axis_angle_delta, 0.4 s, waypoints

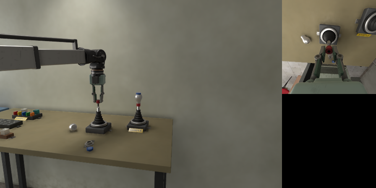R 885 -161 172, -1 0 -100, 29 -96 0, 21. Camera 108 -690 368, 92 34 -18, 35 -94 1

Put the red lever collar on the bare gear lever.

position: 0.0 0.0 -1.8; gripper: 1.3
